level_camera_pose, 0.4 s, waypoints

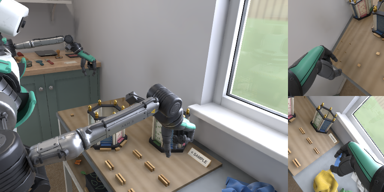R 98 392 555, 1 100 -1, 54 0 84, 16, tips 15 25 124, 15 69 125, 7 43 74, -10 40 66, -21 39 60. L -304 401 1281, 1 100 0, -100 1 -3, 15, tips 15 -26 125, 15 -68 125, 6 -43 74, -10 -40 66, -21 -39 59. Base. Camera 637, 2 38 92, 100 -4 0
R525598389501600499554500584016t500500500i500500500m500500500r500500500l500500500 L424600570501600500400501497015t500500500i500500500m500500500r500500500l500500500 B500500500

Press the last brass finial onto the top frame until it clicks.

R525598389501600499553500585016r500500499l501501499 L420600576500600500400500500015i500500499r500500499
